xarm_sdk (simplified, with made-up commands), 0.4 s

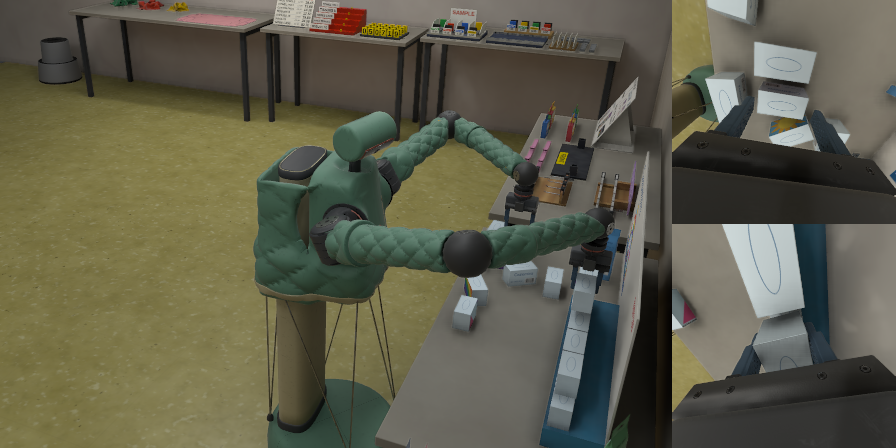R 816 -121 255, 0 0 -100, 100 -7 0, 55. L 583 402 162, 0 -1 -100, 99 -12 0, 79. Base. Camera 679 -1992 1334, -29 84 -46, 94 33 1
right.set_servo_cartesian([816.2, -120.5, 255.3, -179.9, 0.1, 85.9])
right.set_gripper_position(424)
left.set_servo_cartesian([583.2, 402.5, 161.9, 179.8, 0.3, 83.3])
left.set_gripper_position(613)
base.move(0.0, 0.0, 0.0)

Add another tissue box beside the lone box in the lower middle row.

right.set_servo_cartesian([816.1, -120.8, 256.1, -180.1, 0.2, 85.9])
right.set_gripper_position(413)
left.set_servo_cartesian([527.2, 501.3, 127.7, 179.8, 0.3, 82.5])
